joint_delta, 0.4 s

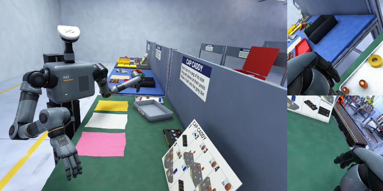R joints 13 27 -7 118 19 -89 21, 567 -273 130, 0 0 -100, 100 0 0, 96, tips 17 -13 122, 29 106 123, 6 107 125, -18 107 121. L joints -26 24 74 95 4 -87 50, -55 777 93, 0 0 -100, 56 -83 0, 17, tips 17 -30 123, 25 -64 124, 6 -63 124, -13 -40 67. Torso joints 667. Base. Camera 1164 -517 665, -62 71 -33, 74 67 6

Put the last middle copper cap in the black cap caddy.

Rt500500500 L503494497439488564514501t500500500i500500500r500500500 B500500500
